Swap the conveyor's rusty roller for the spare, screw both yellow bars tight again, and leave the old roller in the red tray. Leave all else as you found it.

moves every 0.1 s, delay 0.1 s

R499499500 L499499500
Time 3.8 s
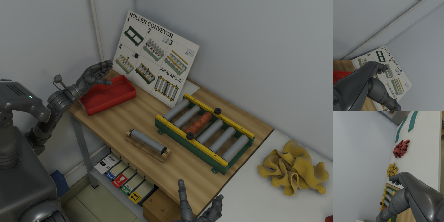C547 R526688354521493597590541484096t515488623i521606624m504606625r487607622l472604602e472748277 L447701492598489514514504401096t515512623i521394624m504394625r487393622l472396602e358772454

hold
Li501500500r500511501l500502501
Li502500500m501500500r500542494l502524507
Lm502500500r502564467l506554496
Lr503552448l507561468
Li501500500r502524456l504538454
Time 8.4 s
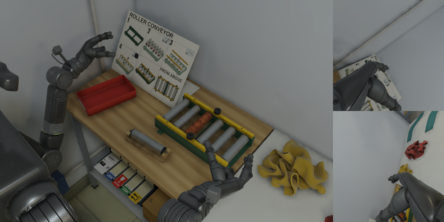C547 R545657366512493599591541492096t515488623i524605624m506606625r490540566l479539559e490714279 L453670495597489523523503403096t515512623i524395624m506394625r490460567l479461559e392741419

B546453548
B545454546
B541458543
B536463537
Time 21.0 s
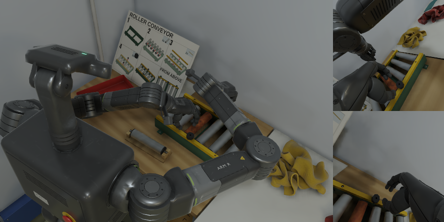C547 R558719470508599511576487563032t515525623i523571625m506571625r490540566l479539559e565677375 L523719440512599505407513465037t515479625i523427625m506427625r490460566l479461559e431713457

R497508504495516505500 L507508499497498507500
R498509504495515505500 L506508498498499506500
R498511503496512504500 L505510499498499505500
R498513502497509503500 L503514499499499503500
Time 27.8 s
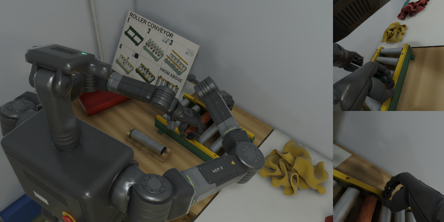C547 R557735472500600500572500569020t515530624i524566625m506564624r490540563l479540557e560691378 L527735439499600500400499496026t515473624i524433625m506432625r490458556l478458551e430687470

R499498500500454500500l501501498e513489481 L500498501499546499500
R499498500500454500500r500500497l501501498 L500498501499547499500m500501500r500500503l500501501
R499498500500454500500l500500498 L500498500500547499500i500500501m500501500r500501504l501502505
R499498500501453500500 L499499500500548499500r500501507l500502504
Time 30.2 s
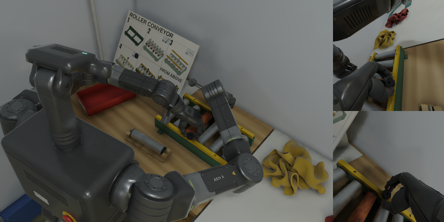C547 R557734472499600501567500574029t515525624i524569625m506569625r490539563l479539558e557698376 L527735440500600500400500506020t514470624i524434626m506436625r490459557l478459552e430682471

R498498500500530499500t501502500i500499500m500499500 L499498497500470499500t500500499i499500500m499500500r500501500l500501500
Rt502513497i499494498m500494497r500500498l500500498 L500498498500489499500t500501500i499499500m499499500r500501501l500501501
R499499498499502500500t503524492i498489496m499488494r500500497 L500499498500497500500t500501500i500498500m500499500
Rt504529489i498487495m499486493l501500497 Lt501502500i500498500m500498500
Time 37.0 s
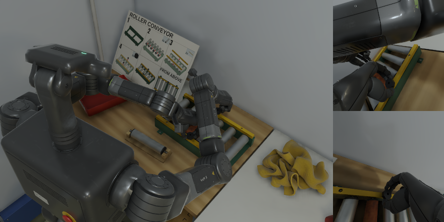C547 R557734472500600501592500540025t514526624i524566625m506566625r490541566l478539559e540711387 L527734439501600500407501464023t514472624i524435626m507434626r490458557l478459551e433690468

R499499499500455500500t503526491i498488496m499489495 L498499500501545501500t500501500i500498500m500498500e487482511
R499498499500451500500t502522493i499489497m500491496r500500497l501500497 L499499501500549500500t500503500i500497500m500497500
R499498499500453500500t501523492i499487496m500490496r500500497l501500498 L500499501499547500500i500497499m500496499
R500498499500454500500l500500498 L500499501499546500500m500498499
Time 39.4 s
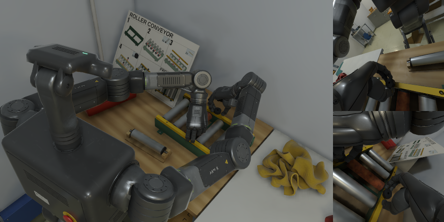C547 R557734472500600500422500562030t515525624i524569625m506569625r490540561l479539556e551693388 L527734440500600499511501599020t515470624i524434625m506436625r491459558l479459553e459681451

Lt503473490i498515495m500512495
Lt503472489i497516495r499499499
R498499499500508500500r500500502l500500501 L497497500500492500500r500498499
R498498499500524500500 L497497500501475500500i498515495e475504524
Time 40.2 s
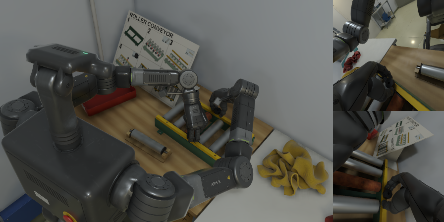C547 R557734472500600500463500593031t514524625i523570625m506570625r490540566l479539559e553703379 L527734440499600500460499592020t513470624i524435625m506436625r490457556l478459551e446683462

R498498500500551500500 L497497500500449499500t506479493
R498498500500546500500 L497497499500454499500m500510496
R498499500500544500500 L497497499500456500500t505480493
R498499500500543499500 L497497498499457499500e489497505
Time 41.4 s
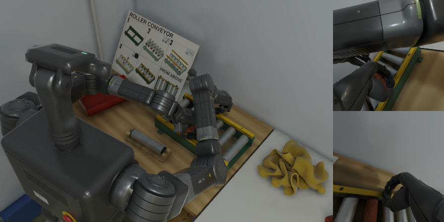C547 R556734472500600500588500548022t516531624i524568625m506567625r490540564l479539558e537714387 L526734439500600500404500473024t514471624i524432626m506433626r490457556l478459551e432689468

R500498499500451500500t501518493i499490497m500489495r500500497l501501498 L499498500499548500500t500504499i500497499m500497499
R499498499500453500500t501518494m500489496r500500497l500500498 L500498500499547500500t500503500
R499498500500454500500r500500497l500500498 L500498500500546499500m500498500
R499498500501454501500t501520494r500500497l500500498 L499499500500547499500t500501500i500501500m500499500r500501502l500501501
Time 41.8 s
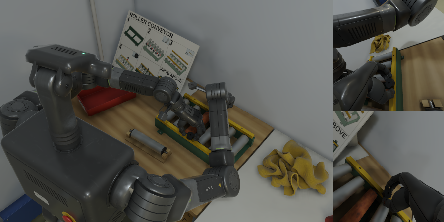C547 R557734472501600499543500590021t516531624i524568625m505566625r490540561l479540555e546715377 L526734440499600500405499533031t514475624i524429625m506430625r490457556l478459551e429685471

R499498499501453501500t502524491i498488497m500487495l500501498 L499499500500548499500t501501500m500501500r500502504l500501503
R499498499500449500500t502526490i498487497m500486494r500501498l500501498 L499499499500552500500m500501500r500503505l501502504
R499498500500444500500t502525490l500501498 L499499499500556500500r500502509l501502508
R499498500500443500500t502526489i498486496m501485494r500501498 L499499498499557500500t501497500i499504500m500504500e551487469
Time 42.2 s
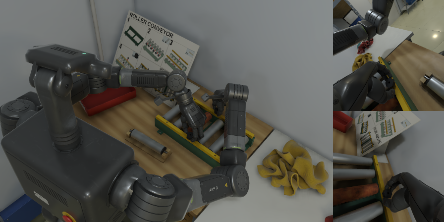C547 R557734472500600500481501598021t515532624i524568625m505566625r491540558l479541552e551710375 L527734440499600500444500583031t514476624i524430625m506430625r490459560l479460554e437687467

R498498500501447501500r499501499l500501499 L499498499499553500500l500500504e552479465
R498498500501455500500t501518494i499491498m500490497 L499498500500545499500i500504500m500504500
R497498499500471500500t500504499i499498500m499497499r500500501 L499498500501528499500t500502500i500504500m500504500
R497498499500492499500t500499500i500501500m499500500l500499501 L498499500501507500500t500501500i500499500m501500500
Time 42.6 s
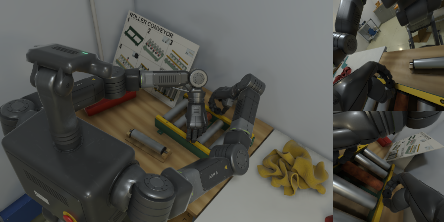C547 R557734472499600500425499566021t515531624i524567625m505566625r490541557l478542551e550697386 L527734440500600499506501600025t515474624i524433625m506434625r490460566l479461560e455681455

R497498499500519499500t500499500i500502500m500501500 L497499501501481500500t501488497i499505498m500504498r500500498l500500499
R498499498500539499500t501499500i500503500m500502500 L497499502501462500500t502476493i498510497m500510496r500500497l501500497e462507533
R498499498500552500500t501499500i500503500m500503500 L497499501500449500500t503471490i498514496m499514494
R498499499500557500500m500502499 L497498500500442500500t504474491r500500497l501499497
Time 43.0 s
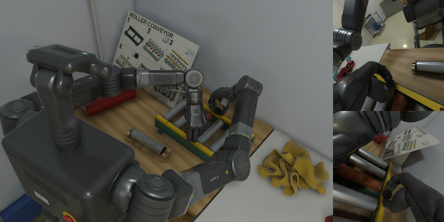C547 R557734472500600500445501584026t515528624i524570625m505568626r490541558l478541552e551701383 L527734440500600500480500598021t514471623i523434625m506435625r490460564l479461558e451682458

R498498500501556500500i500499500 L497498500500443499500t505474490i498516495m499515493r500500497l501500497e453492530
R498498500501551500500t500497500r500500502l501500502 L497498500500448499500m500515494r500500497l500500498
R498498500501547500500m500499500 L498499500500453499500r500500497l500500498e475475516
R498499500500544500500m501500501r500499503 L497499499499455499500
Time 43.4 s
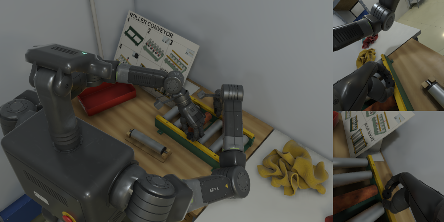C547 R557734472500600500512500599029t515526624i524570625m505570625r490541559l478541553e552710374 L527734440499600500421499562020t514470623i523434625m506435625r490460561l479461555e435680469

R498499500500543500500r500500502l500500502 L497499499499457499500r500499497l500499498e489494506
R498499500500543500500t500501500i500499500m501500500r500500506l500498506 L497499498500457500500e492518501
R498499500500547500500t500504500i500495500m501495500 L498499498500453500500e499542493
R498498500499553500500i500498500 L498499498500446500500t505476491i498515495l500499499e509543486
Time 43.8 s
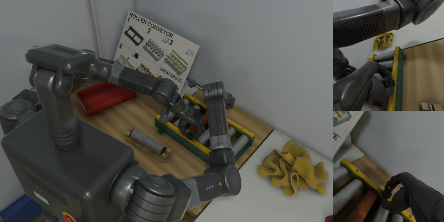C547 R557734472500600500563500578029t515525624i524569625m506570625r491540564l479539558e546714377 L526734440499600500401499511020t514470623i524434625m507435625r491459558l479460553e430678472

R498498500499545499500t500504500i499500500m500495500l500500501 L498498499500454499500t502488496i499507498m499507497
R498498500500526499500t500501500i499498499m500499499 L498498499501472499500t499500500i499500500m500500501l500500501
R499499499500497499500t501512497i499492498m499493497r500500499l500501498 L498499499501502499500t499501500i500499500m500499500l500501501
R499499499500471500500t503523492i499486496m499488494r500500497l501500497 L498499499500528500500t500501500i500499500m500498500
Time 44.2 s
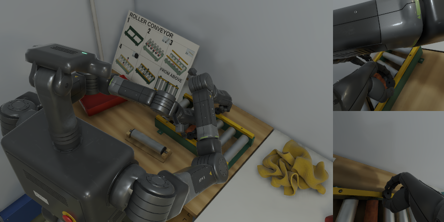C547 R556734472500600500592500539025t515528624i524568625m506567626r491541566l479539560e538713387 L526734439500600500407500463023t514471623i524432625m506434626r491459557l478459552e433689468

R500499499500455500500t504528489i498484495m499485494l501501497 L498500500500545501500t500502500i500499500m500498499e486483511
R499498499500451500500t502518494i498488497m500491496r499500497l501501497 L499499500500549500500t500503500i500498500m500498500
R499498499500453500500r499500497 L500498500499547499500m501498500
R499498499500454500500t501519494i499487497m500491497l500500498 L500498499499546499500
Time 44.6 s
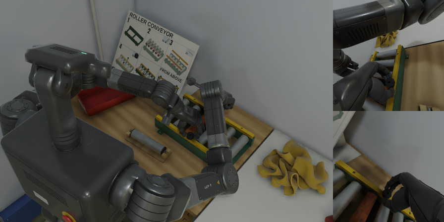C547 R557734472500600500558500581021t516531624i523567625m506565625r490541562l479540556e545714379 L526734440499600500401499516028t514473623i524429625m506431625r491459557l478460553e429685471

R499498500500454500500t501522492i499485496m500489496r500500497l500500498 L500498500499546499500i500501500
R499498500500453501500t502526490i498483495m500487495l500500498 L499499499500547499500t501502500i500502500r500500503l500500502
R499498499500449501500t503526489r500501497l500501498 L499499500500551500500t501502501i500501500m499500500r500501504l501501504
R498498499500444501500r500501497l500501498 L499498500500556500500t501502501i500501500m499501500r500501508l501502505
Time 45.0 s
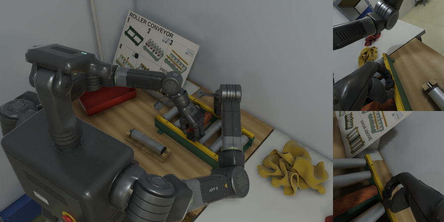C547 R557734472500600499502500600020t515531624i524566625m506565625r490540559l479540553e551710374 L526734440500600500427500569029t514475623i524431625m507430625r491459559l478460554e433686469

R498498499501443500500i498484495l500501498 L499498499500557500500t501497501i500505500m499505500l501501505e550491470
R498498499500446500500 L499498498499554499500m500505500l500500503e552481467
R498498499500452500500t502520493i498488496m500490496r500501499 L499498499500548499500t500495500i500505500m500505500
R497498499500467500500t501507498i499496499m500497499r500501500 L499498500500533499500t500499500i500501500m500501500
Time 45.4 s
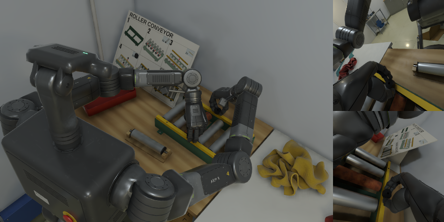C547 R557734472500600500436500577020t515531623i524566625m506565625r490541557l478541551e552701382 L527734440499600499490501599025t515474625i524434626m506434625r491460566l479461559e450683459

R497498499500487500500t500499500i500501500m500501500r500500501l500500501 L498499500501513500500t500488497i499507498m500505498r499499499l500500499
R497498498500514499500t500499500i500501500 L497499501501486500500t502477492i498513496m500510496r500500497l501500497
R498498498499535499500t500499500i500502500m500502500 L497499501501464500500t503470488i498517494m500513494e465507531
R498499498500550500500t501499500i500503500m500502500 L497498501500450500500r500500497l501499497
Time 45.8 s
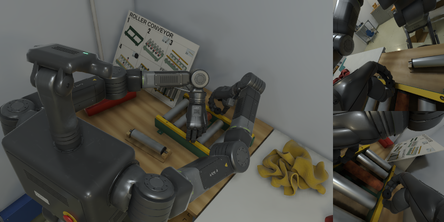C547 R557734472500600500436500577025t514528624i524568625m506568625r490541558l478541552e552699384 L527734440500600500491500600020t514470624i524435625m506435625r490460564l479461557e452682458

R497499499500556500500t501498500i500503500m500502500e498537471 L497498500500443500500t505471489i497517494m499514494r500500497l501500497
R498499499501556500500m500501499 L497498500500443499500m499515494r500500497e453494531
R498499500500552500500 L497498500500447499500t507473490r500500497l500500498
R499498500500548500500i500499500 L497498500500452499500t507475491i498515495m499513495r500500497l500500498e472477518
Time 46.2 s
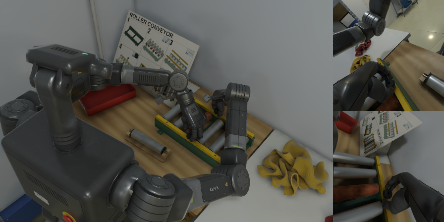C547 R557734472500600500493500600029t515526624i524571625m506570625r490541558l478541552e551709376 L527734440500600500434499575020t512470624i524435625m506435625r491460560l480461554e438682467

R497499500500545500500t500499500r500500502l501498502 L497499500500455500500t507477492l500499498
R497499500500543500500t500498501m500500501l500499503 L497499499499457500500t507478493i498514496m499512496r499499498e488490507
R498498500500542499500r500498503l500500503 L497499498499458499500t506479493m500511496l500499499e492513501
R498499500500546499500t500504501m501496501r500499507l501499506 L497499498500454499500t506480493i497513496m500510496l500499499e497537495
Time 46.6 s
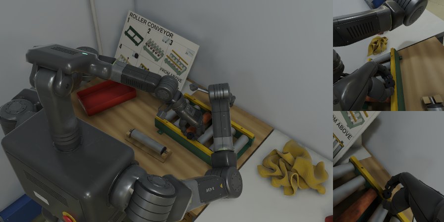C547 R557734472499600500549500587031t514525624i524570626m506570625r490541559l478540554e547714376 L527734440499600500404499527020t514470624i525434626m506436625r490460558l479460552e431675472

R498499500499552500500m501495500 L498499498501447500500t506482494r500499499l500499499e507544487
R498499500500548500500t500506500m500494500 L498498498500451499500t503490497i499508498m500506498
R498497500500530499500t501506498i500497499m500497498 L498498499500468499500t500499500i500501500m500501500r500500501l500501500
R498499499499512499500t502517495i499491498m499491496r500500498l500500498 Lt499501500i501500500m500499500r500501501l500501501
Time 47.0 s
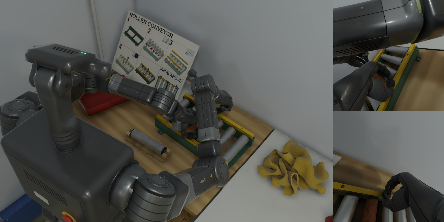C547 R557734472500600501590500543026t514528625i524570625m507567626r490540566l479539560e538714386 L526734440500600500406500467021t515470624i524434626m506435625r490459557l478459551e432688469

Rt504526490i498486497m499486494r500500497 Lt499501500i500499500m500499500
Ri498487497l501500497 Lt499502500i500498500m500498500
R499498500t503524491i498486496m500487495r500500497l501501497 Lt500502500i500498500m500498500
Rr500500497 L499499499t500504500i500496500m500496500
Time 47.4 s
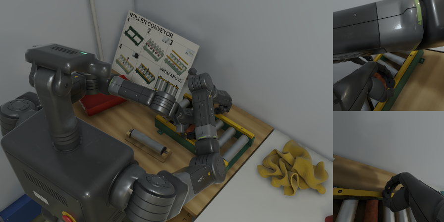C547 R556734472500600500592500539021t514531624i524568625m506566625r490540563l479539557e536713388 L526734440500600500408500462026t514473624i525431626m506432626r490460558l478460552e433689468

Rl500500498 Li500498500
Rr500500497l500500498 Lm500499500r500500502l501500502
L500499499t501501500i499501499l501502503
Rr500501497l500501498 L500500499r500499505l501501505
